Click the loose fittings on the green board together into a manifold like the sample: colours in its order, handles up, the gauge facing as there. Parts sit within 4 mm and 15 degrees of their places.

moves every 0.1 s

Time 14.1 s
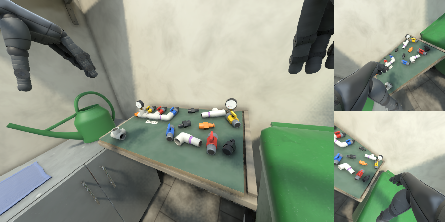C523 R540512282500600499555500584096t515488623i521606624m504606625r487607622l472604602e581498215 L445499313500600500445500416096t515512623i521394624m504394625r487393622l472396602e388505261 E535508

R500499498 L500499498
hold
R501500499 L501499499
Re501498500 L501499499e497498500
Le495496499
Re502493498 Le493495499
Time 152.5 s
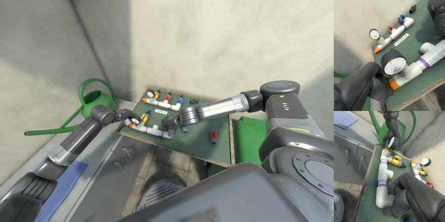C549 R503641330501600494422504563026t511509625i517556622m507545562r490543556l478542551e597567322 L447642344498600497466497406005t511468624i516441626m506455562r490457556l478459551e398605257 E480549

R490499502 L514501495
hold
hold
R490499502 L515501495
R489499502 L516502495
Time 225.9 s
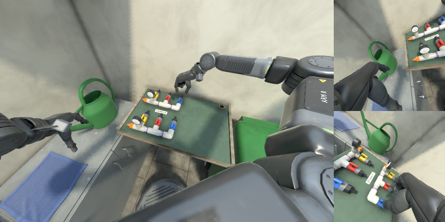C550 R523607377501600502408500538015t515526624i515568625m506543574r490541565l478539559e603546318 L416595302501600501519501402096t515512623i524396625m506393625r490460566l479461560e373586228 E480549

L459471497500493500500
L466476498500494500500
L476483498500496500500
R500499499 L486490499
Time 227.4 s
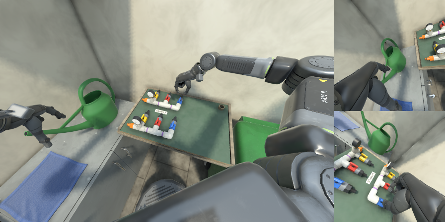C550 R523607377501600502408500538015t515526624i515568625m506543574r490541565l478539559e603546318 L403586302501600501526501403096t515512623i524396625m506393625r490460566l479461560e369578222 E480549

hold
hold
hold
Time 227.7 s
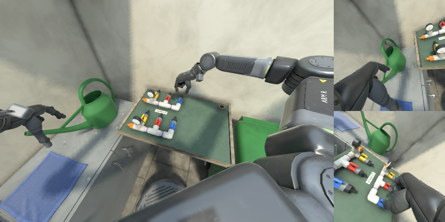C550 R523607377501600502408500538015t515526624i515568625m506543574r490541565l478539559e603546318 L403586302501600501526501403096t515512623i524396625m506393625r490460566l479461560e369578222 E480549

hold
hold
hold
hold
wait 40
done
